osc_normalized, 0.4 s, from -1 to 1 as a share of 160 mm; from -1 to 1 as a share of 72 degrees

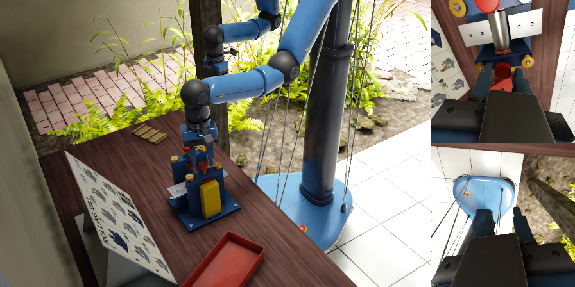R 313 -153 949, 0 0 -100, 26 -97 0, 35. L 605 289 1008, 1 1 -100, -94 34 0, 37. Base. Camera 987 1169 1778, -35 -72 -60, -87 48 -7

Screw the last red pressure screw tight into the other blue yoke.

[0.000, 0.000, 0.000, 0.000, 0.000, 0.000, 0.26, -0.081, 0.162, 0.096, 0.000, 0.000, 0.000, -0.49, 0.000, 0.000, 0.000]
